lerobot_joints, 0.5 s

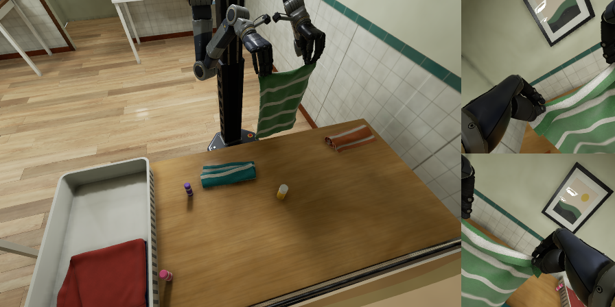R joints 14 18 -42 131 -16 -82 26, 473 -91 1303, 51 8 -85, 86 1 51, 0, tips 15 39 125, 21 53 126, 3 52 127, -13 47 122, -28 49 110. L joints 35 28 -67 132 -11 -85 40, 473 93 1302, 51 -9 -86, -86 0 -51, 0, tips 17 -36 125, 22 -52 126, 4 -50 126, -12 -47 122, -28 -49 109. Torso joints 840. Base. Camera 1065 -481 1733, -55 22 -80, 39 92 -1
{"right_j1.pos": 13.8, "right_j2.pos": 17.7, "right_j3.pos": -42.1, "right_j4.pos": 131.4, "right_j5.pos": -16.1, "right_j6.pos": -82.0, "right_j7.pos": 26.5, "right_grip.pos": 0, "right_thumb_x.pos": 15.2, "right_thumb_y.pos": 39.2, "right_thumb_z.pos": 124.5, "right_index_x.pos": 20.5, "right_index_y.pos": 52.9, "right_index_z.pos": 125.9, "right_middle_x.pos": 2.6, "right_middle_y.pos": 52.0, "right_middle_z.pos": 126.8, "right_ring_x.pos": -12.7, "right_ring_y.pos": 47.4, "right_ring_z.pos": 121.9, "right_little_x.pos": -27.7, "right_little_y.pos": 49.3, "right_little_z.pos": 109.5, "left_j1.pos": 34.7, "left_j2.pos": 28.5, "left_j3.pos": -67.4, "left_j4.pos": 131.5, "left_j5.pos": -11.4, "left_j6.pos": -84.9, "left_j7.pos": 40.2, "left_grip.pos": 0, "left_thumb_x.pos": 16.5, "left_thumb_y.pos": -36.2, "left_thumb_z.pos": 124.8, "left_index_x.pos": 22.2, "left_index_y.pos": -51.7, "left_index_z.pos": 126.1, "left_middle_x.pos": 4.3, "left_middle_y.pos": -50.3, "left_middle_z.pos": 125.6, "left_ring_x.pos": -12.5, "left_ring_y.pos": -47.1, "left_ring_z.pos": 122.0, "left_little_x.pos": -27.7, "left_little_y.pos": -49.0, "left_little_z.pos": 109.0, "t1.pos": 840.5, "forward.pos": 0.0, "left.pos": 0.0, "turn_left.pos": 0.0}

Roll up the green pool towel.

{"right_j1.pos": 13.9, "right_j2.pos": 17.6, "right_j3.pos": -42.1, "right_j4.pos": 131.5, "right_j5.pos": -16.1, "right_j6.pos": -82.0, "right_j7.pos": 26.4, "right_grip.pos": 1, "right_thumb_x.pos": 19.0, "right_thumb_y.pos": 71.4, "right_thumb_z.pos": 108.5, "right_index_x.pos": 19.4, "right_index_y.pos": 34.8, "right_index_z.pos": 117.9, "right_middle_x.pos": 4.8, "right_middle_y.pos": 39.5, "right_middle_z.pos": 120.1, "right_ring_x.pos": -12.7, "right_ring_y.pos": 48.0, "right_ring_z.pos": 121.8, "right_little_x.pos": -27.7, "right_little_y.pos": 49.3, "right_little_z.pos": 109.5, "left_j1.pos": 34.5, "left_j2.pos": 28.5, "left_j3.pos": -67.4, "left_j4.pos": 131.5, "left_j5.pos": -11.5, "left_j6.pos": -85.0, "left_j7.pos": 40.2, "left_grip.pos": 0, "left_thumb_x.pos": 18.9, "left_thumb_y.pos": -69.8, "left_thumb_z.pos": 108.9, "left_index_x.pos": 18.6, "left_index_y.pos": -31.1, "left_index_z.pos": 116.5, "left_middle_x.pos": 4.9, "left_middle_y.pos": -40.8, "left_middle_z.pos": 120.6, "left_ring_x.pos": -12.5, "left_ring_y.pos": -47.8, "left_ring_z.pos": 121.8, "left_little_x.pos": -27.6, "left_little_y.pos": -49.0, "left_little_z.pos": 108.7, "t1.pos": 840.5, "forward.pos": -4.2, "left.pos": 117.9, "turn_left.pos": -4.3}
